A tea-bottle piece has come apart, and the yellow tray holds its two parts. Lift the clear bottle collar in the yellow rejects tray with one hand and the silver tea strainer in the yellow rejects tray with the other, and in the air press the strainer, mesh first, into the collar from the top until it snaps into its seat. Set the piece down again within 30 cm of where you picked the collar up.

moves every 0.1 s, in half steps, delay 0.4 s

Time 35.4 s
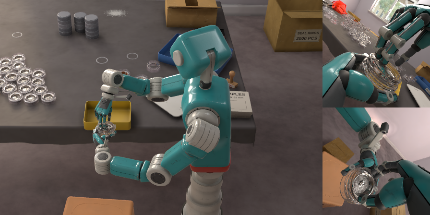C538 R460783585499600498463498407034t510507583i516551583m504550583r493527543l486526539e506773623 L460792586548500588588497452057t509502582i514433582m502436584r492441580l482441572e511786533

R503500499t500506500i500495500m500495500
R502506497t500506500i500495500m500495500
R502512497t500507500i500496500
R502514494t500506500
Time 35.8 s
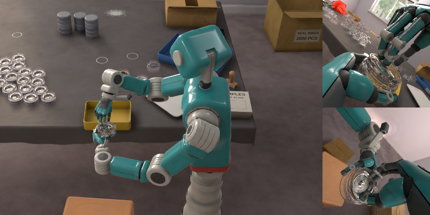C538 R460783585499600498463498407024t510511583i516545583m504544583r493527543l486526539e506773623 L460792586548500588588497452057t509502582i514433582m502436584r492441580l482441572e511786533

R502514494t500507500
R502510497t501508498i499497499m500498499
R504506500t500503499i500501500m500503501
R505504503m500504502
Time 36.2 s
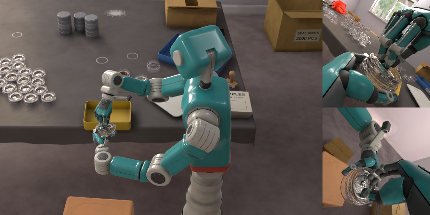C538 R459785585499600498463498407011t510517583i516539583m504538583r493527543l486526539e507773623 L460792586548500588588497452057t509502582i514433582m502436584r492441580l482441572e511786533

R505504503m500506503
R505502503
R503498502m500501500
R502498504m500499499
